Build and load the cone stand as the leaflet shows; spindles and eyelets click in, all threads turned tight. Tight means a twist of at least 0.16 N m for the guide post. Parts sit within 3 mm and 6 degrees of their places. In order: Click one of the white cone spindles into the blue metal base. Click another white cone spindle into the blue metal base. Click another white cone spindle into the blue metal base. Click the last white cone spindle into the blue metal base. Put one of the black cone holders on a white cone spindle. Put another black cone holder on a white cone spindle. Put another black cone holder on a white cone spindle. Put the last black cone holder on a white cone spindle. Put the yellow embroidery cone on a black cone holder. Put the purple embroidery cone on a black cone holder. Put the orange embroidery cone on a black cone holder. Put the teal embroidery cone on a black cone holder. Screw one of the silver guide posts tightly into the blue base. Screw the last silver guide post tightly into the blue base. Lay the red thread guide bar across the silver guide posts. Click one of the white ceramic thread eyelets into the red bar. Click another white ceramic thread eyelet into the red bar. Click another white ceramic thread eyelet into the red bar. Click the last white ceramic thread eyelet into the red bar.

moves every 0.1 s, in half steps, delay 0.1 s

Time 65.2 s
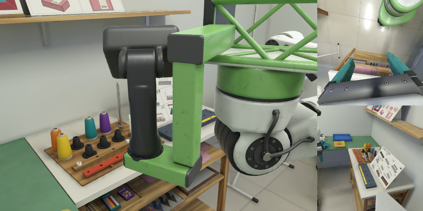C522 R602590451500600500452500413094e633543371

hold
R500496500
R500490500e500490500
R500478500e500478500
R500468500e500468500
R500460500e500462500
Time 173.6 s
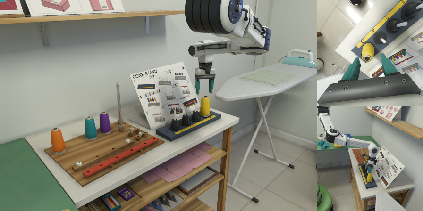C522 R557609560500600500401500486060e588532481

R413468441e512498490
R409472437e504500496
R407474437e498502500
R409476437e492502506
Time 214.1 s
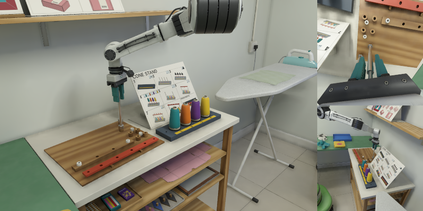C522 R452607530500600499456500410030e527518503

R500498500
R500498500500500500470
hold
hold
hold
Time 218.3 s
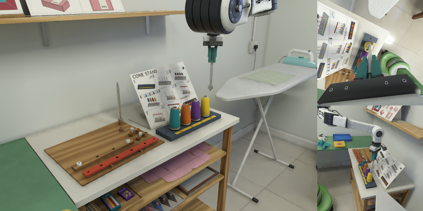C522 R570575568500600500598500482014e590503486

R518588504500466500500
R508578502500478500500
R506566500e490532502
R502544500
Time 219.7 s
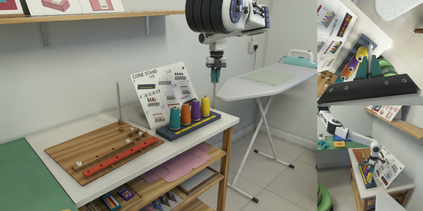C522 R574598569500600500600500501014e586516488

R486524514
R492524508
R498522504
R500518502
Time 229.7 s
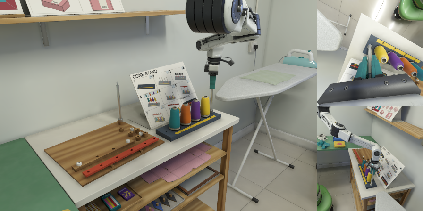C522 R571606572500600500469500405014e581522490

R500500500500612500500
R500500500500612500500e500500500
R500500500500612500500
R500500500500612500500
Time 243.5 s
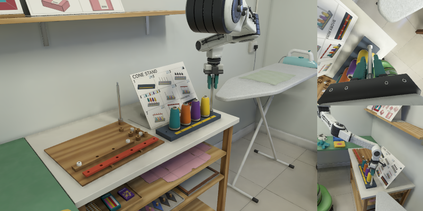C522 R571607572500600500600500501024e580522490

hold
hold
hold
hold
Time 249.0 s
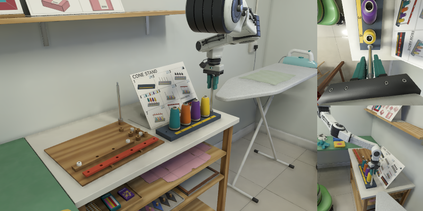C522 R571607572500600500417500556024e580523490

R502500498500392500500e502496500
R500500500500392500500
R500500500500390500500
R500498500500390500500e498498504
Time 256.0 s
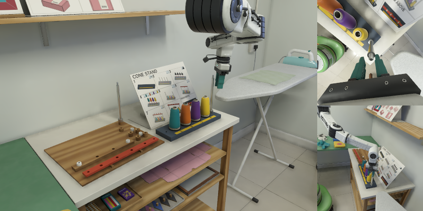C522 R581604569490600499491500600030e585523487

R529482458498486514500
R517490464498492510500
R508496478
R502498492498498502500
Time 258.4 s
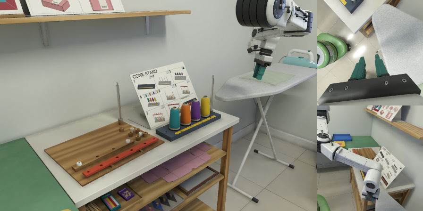C522 R639600593479598497485500599030e639521511

B496490498
hold
hold
hold
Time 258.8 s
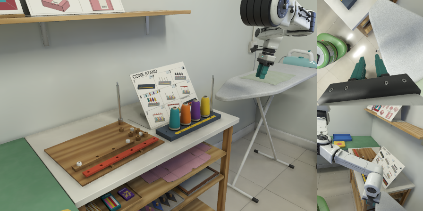C522 R643600595479598497486500599030e644521515

hold
hold
R496500498500500500507
R480510494500500504500
R458522487498498510500
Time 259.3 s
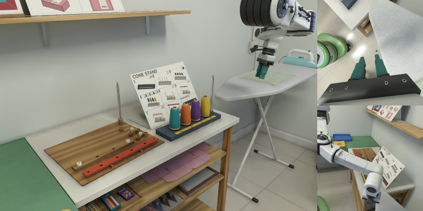C522 R643600595479598497486500599030e644521515

R432536477496496520500
R410544469496496530500
R399550468495494536500
R395550468495494536500e486550494
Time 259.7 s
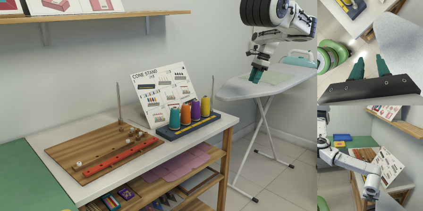C522 R628608590464593494483500599037e644530511

R393550466493494536500
R395548464493494536500
R397548466493494538500
R399548468493494538500
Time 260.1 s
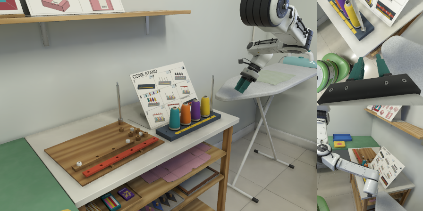C522 R606619583442580487478500598037e639542510

R401546468493494536500
R405542467492494532500
R422536473492496526500e454536511
R440530479494496518500
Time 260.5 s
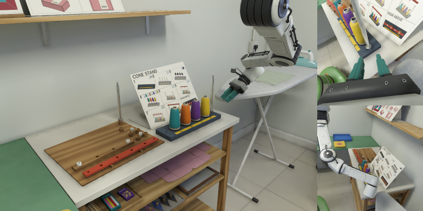C522 R586628576424562480474500597037e629553512

R462520487498498510500
R476512492
R488506498
R494504498
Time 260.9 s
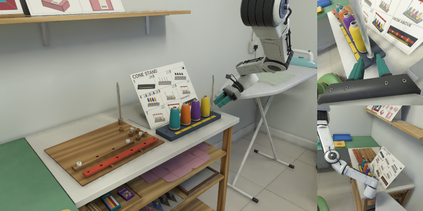C522 R578632574421557478473500596037e625555512

R498502498
hold
hold
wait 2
R484510496
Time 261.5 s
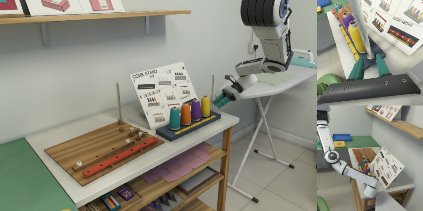C522 R578633573421557478473500596037e625556512

R470520492
R462526489
R468522492
R474518492
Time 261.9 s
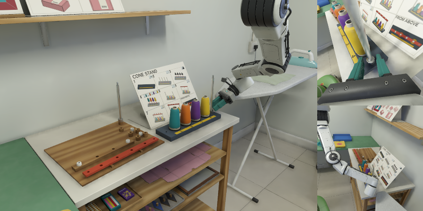C522 R571637571421557478473500596037e623559511

R482512496
R490506498
hold
hold
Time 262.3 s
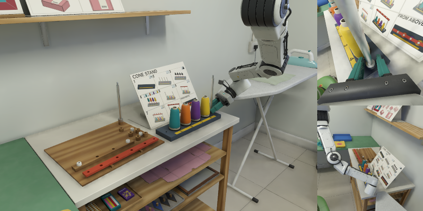C522 R569639571421557478473500596037e621560511

R500500498500500500463
hold
hold
hold
hold
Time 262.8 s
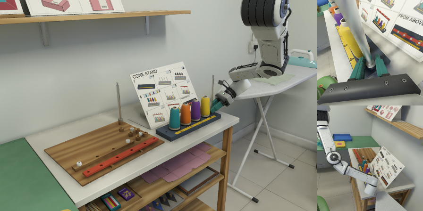C522 R569639571421557478473500596026e622560511

hold
hold
hold
R502500500500506500500
R502500502500514500500
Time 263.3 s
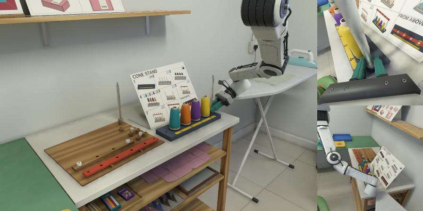C522 R569639571421557479474500597026e622560510

R500500502500522500500
R500500502500526500500e539508457
R500500502500526500500
R502500502500522500500
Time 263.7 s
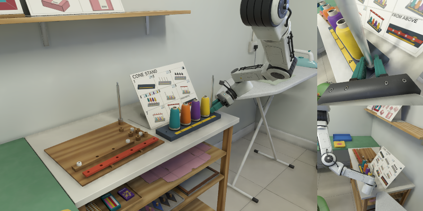C522 R569639571419557490488500599026e627562505

R502500502500516500500
R502498500500510500500
hold
R502498500500504500500
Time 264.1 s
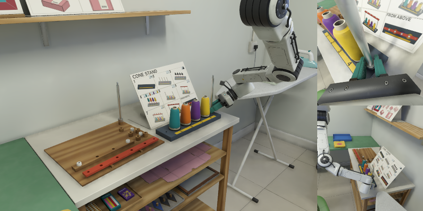C522 R569639571418557497496499600026e631563500

hold
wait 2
R502500500498502500510
R502500500498502500507
hold
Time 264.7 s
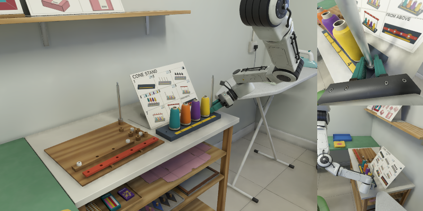C522 R569639571418557498497500600026e631563499

hold
R500498500
hold
R510492500
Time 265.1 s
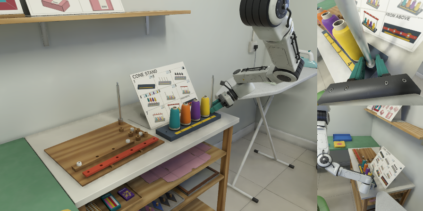C522 R569639571418557498498500600033e631563499

R526482500
R540464499500500500497
R544444499500498500500
R542432497502490498500
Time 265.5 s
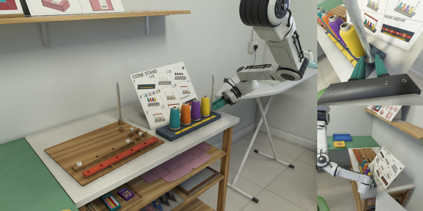C522 R575634571418557498498500600030e634561498

R538430493502478494500
R532434490500468492500e520446532
R528438488500462492500e511444540
R524444486502460492500e505450538
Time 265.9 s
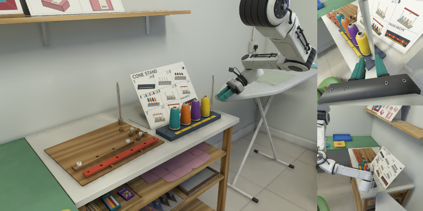C522 R583618570423562482478500597030e641550501

R522444482502460492500e504454532
R518446480502462492500e504456528
R518446478504462492500e506456524
R514446476504462492500
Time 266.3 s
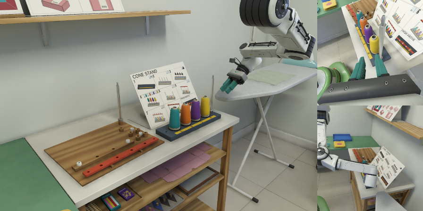C522 R587607566434567464452500588030e643540507

R508446472504462492500
R501450466504462494500
R495454462506462494500
R487460460506462494500
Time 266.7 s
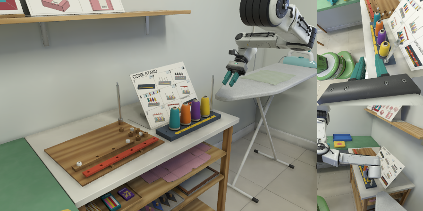C522 R588597559450571451430500571030e645533509

R481466456506462494500
R473476454506460494500e498474514
R469482456508462496500
R467488457508462496500
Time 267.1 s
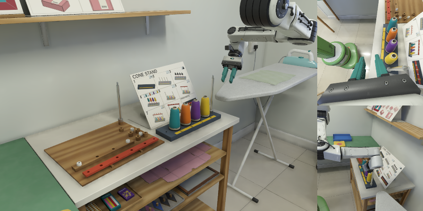C522 R583591550468576443413500549030e645528511

R465492457508462496500
R461494457508462498500
R461496461508462498500
R461496463508462498500
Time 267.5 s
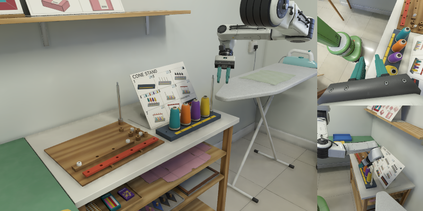C522 R575590541485580442403500524030e642527514

R459494463508462498500
R457494465508462500500
R457496467508462500500e468490530
R456496471508462500500
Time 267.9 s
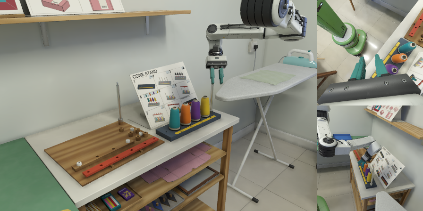C522 R568589535500583444400500500030e638526518

R454494471508462502500
R452496473510462502500
R452496475510462502500e455488535
R450494477508462504500e449468541
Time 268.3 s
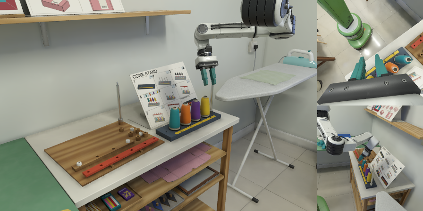C522 R557588528515587453405500469030e628524527

R450494481508464504500e445464541
R448496483508464504500e445480535
R446496483508462504500e440492531
R458496487506470504500
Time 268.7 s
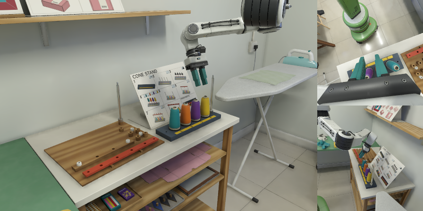C522 R546587524524590464417500445030e616519534

R478496494502484502500
R496498500500496502500
hold
hold
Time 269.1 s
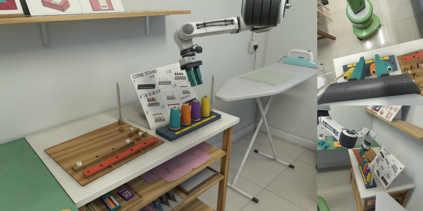C522 R543587523526591466421500439030e613519536

R478498494502486502500
R454496491506470504500
R442494491506462506500
R442494495506462508500
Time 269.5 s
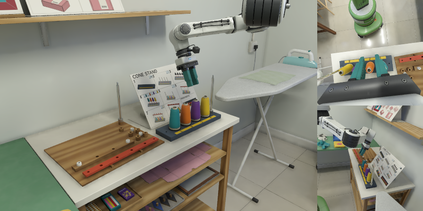C522 R536586522529592473432500426030e604519538

R442496497506462508500
R440496497506462508500
R440496501504462508500
R440496503504462508500
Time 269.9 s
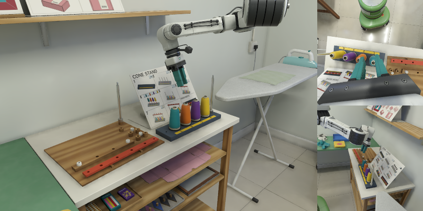C522 R524586522529595485455500411030e591518541

R440496505504462508500
R438496509504462510500
R440498511502462510500e450488505
R440498511502462510500e452488503
